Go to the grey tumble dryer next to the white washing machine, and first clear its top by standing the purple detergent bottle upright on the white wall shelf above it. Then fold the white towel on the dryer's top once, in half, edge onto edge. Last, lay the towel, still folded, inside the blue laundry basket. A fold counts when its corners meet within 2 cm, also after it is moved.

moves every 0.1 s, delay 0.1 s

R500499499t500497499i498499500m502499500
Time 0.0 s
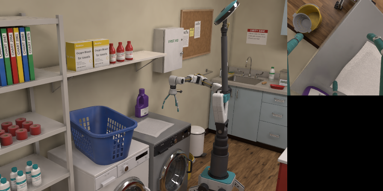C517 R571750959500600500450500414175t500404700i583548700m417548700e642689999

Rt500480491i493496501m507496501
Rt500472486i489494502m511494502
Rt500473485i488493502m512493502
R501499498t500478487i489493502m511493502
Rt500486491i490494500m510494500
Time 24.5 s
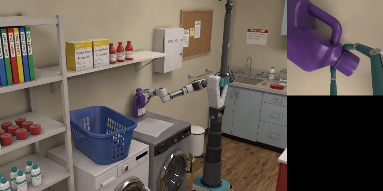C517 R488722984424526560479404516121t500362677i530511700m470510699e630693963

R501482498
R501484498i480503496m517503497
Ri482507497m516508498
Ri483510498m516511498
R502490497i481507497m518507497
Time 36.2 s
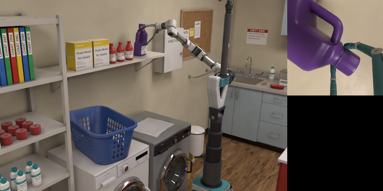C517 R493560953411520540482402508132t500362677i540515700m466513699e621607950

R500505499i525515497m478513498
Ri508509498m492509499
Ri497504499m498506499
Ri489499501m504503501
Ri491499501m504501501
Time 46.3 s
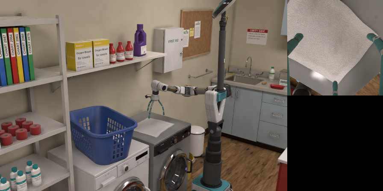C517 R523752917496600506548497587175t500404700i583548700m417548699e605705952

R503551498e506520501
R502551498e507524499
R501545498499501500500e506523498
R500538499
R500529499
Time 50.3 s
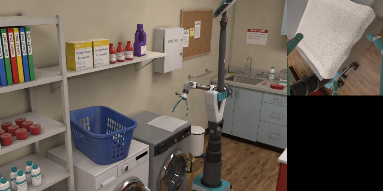C517 R587762965460577450549564560175t500404700i583548699m417548700e704712985

R520527525472500523500
R518532522472500523500
R515532519474501522500
R513530516476501520500
R511524512481500516500
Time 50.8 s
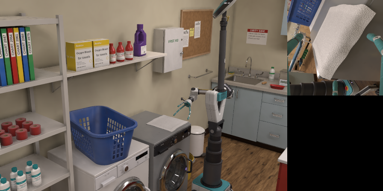C517 R593771974441538429524593529175t500404700i583548699m417548700e713718980

R508518508486500512500
R505510503492500507500
hold
R501500499
hold
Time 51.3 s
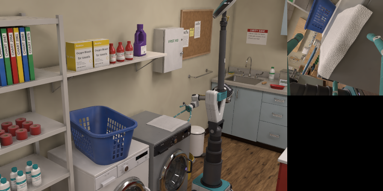C517 R596776977437518424511598514175t500404700i583548699m417548700e708729978

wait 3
R500498499
hold
hold
Rt500507500i493496501m505497500
Rt500523505i478488506m519489505
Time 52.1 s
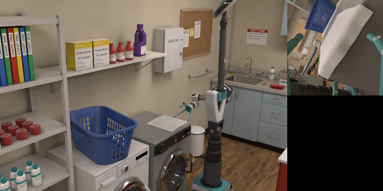C517 R596776977437518424511598514175t500404700i583548700m417548700e708729978

Rt500524505i474485507m526485507
Rt500523503i474485505m526485505
Rt500515500i474485502m526485503
Rt500513499i474485501m526485501
Rt500512499i474485499m526485499
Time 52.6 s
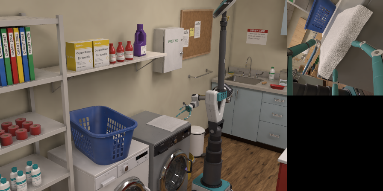C517 R596776977437518424511598514099t500438704i545526707m454527707e708729978

Rt500512498i475485497m525485497
Rt500511498i482489496m520488496
Rt500510497i487492495m515491495
Ri492495495m509495495
hold
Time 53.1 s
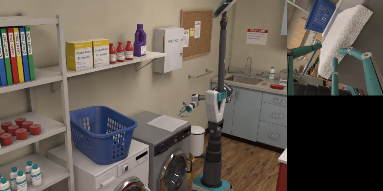C517 R596776977437518424511598514036t500456701i513507702m488507702e708729978

hold
R498509497
R497519495
R495531492
R494536491
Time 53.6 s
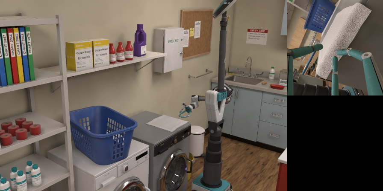C517 R595779977437518424511598514030t500458700i509505699m490506699e707730977

R492537488
R489533485
R485523480
R481512476
R480503473e494506498
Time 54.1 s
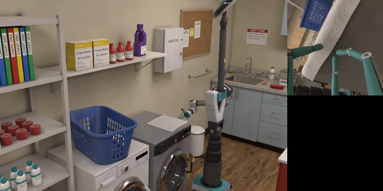C517 R591792972437518424511598514030t500458700i509505699m490506699e701738974

R480497473e497503499
R485489479e500498502
R491482487
R498478495501500500500
R500476498502500499500
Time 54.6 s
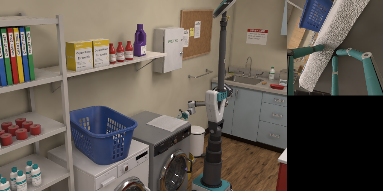C517 R585790965437518424511598514028t500461699i509505699m490506699e701738974

R503475502503500498500
R505475505504500497500
R507477507504500497500
R506479506
R505485504502500498500
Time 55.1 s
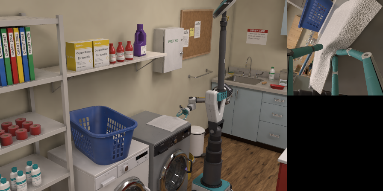C517 R586781966438523425514597518030t500458700i509505699m490506699e705732976

R502491501
hold
hold
hold
hold
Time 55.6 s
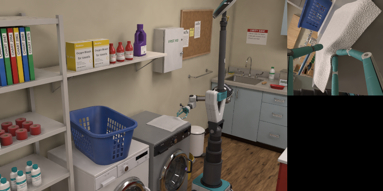C517 R587779967438525425516597519030t500458700i509505699m490506699e707730977

hold
Rt500506499i498499500m502499500
Rt500512499
Rt500512500
Rt500511500
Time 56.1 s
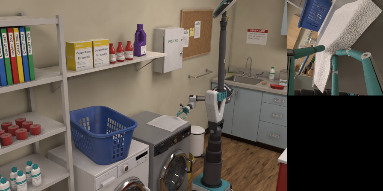C517 R587779967438524425516597519022t500466699i508504699m492505699e707730977

Rt500511500
Rt500512500
Rt500511500
Rt500511500
Rt500501500i495498499m504497499
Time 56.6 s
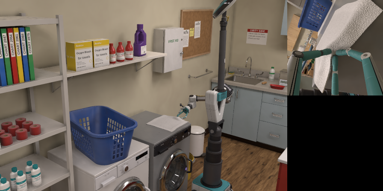C517 R587779967438524425516597519010t500484699i508504699m492505699e707730977

Rt500504498i489494496m511494496
Rt500507497i484491494m517490494
Rt500509497i484492494
hold
Rt500506498
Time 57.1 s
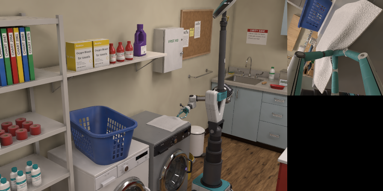C517 R587779967438524425516597519000t500490698i503498698m497502698e707730977

Ri487496495m513493494
Rt500507498
Rt500500502i504507502m496503501
hold
Rt500502501
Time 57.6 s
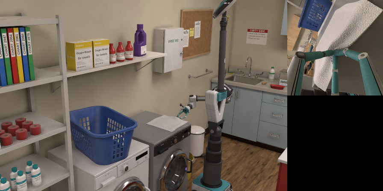C517 R587779967438524425516597519001t500490699i505500699m495504699e707730977

hold
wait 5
Rt500496500i502501500m498501500
Rt500497499
Rt500496500
Rt500495501m499500500
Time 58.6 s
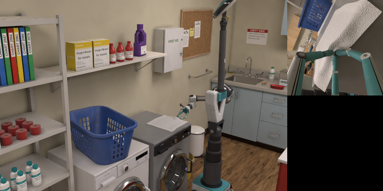C517 R587779967438524425516597519008t500489699i508505700m492505700e707730977

Rt500494501
hold
Rt500495500
Rt500495500
Rt500495500
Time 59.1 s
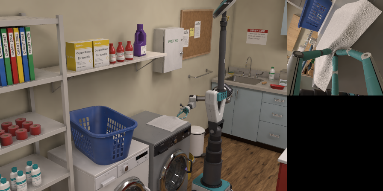C517 R587779967438524425516597519013t500482700i509505700m491505700e707730977

Rt500494501
Rt500494501
Rt500494500
Rt500495500
Rt500495500
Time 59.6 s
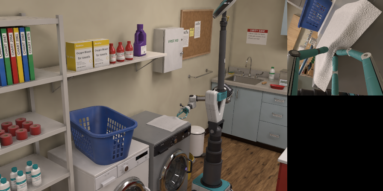C517 R587779967438524425516597519020t500472701i509505700m491505700e707730977

Rt500495500
R503501502499500501500t500495500
R508505509498500503500t500495500
R512513514495500504500t500495500
R513521516493500506500t500495500
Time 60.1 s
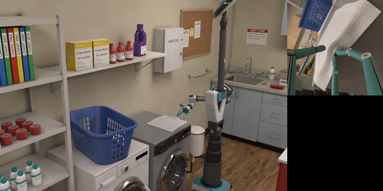C517 R588779968438523425515597518025t500464700i509505700m491505700e706730977

R511528512491500507500t500495500
R507535507490500508500t500495500
R502536499490500508500t500495499
R496534492490500508500t500496499
R490526485492500507500
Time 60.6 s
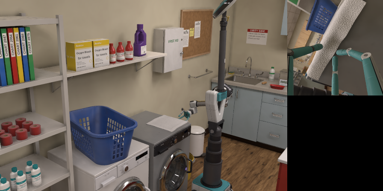C517 R591790973436508423505600506030t500456700i509505700m491505700e698740973

R485515479495500505500t500498500
R483506477497500503500t500499500
R484501478
R488500482499500501500e494511492
Re495508494
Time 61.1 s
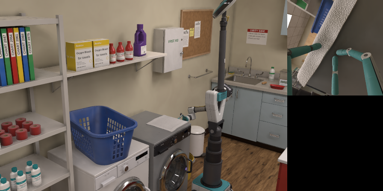C517 R586796966436498423498600499032t500453700i509505700m491505700e690748969

R496499494
hold
hold
hold
hold
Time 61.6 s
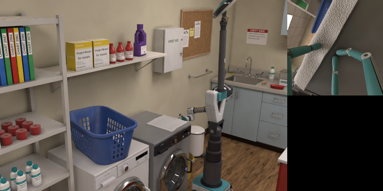C517 R584796964436497423498600498032t500453699i509505700m491505700e689750967

hold
hold
hold
hold
hold
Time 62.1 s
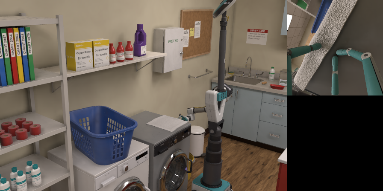C517 R584796964436497423498600498032t500453699i509505700m491505700e689750967

hold
hold
hold
Rt500495500
Rt500491500
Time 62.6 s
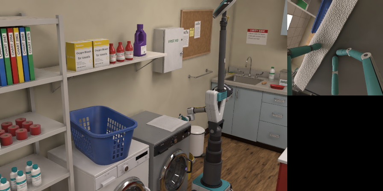C517 R584796964436497423498600498032t500453699i509505700m491505700e689750967

Rt500491500
Rt500491500
Rt500491500
Rt500491500
Rt500491500
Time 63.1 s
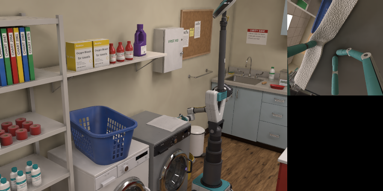C517 R584796964436497423498600498042t500438700i509505700m491505700e689750967

Rt500493500
Rt500494500
Rt500495500
Rt500495500
Rt500496500
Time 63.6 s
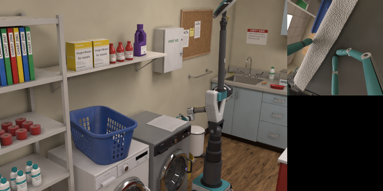C517 R584796964436497423498600498049t500427700i509505700m491505700e689750967

Rt500496500
Rt500496500
Rt500496500
Rt500496500
Rt500496500
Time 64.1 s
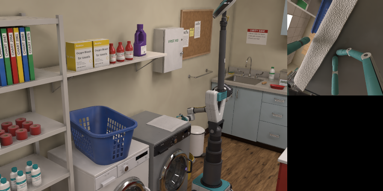C517 R584796964436497423498600498054t500421700i509505700m491505700e689750967

Rt500497500
hold
hold
hold
hold
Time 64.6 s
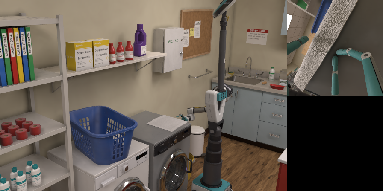C517 R584796964436497423498600498056t500417700i509505700m491505700e689750967

hold
R501492498
R501485498
R501480499
R501478499
R501477500501500499500
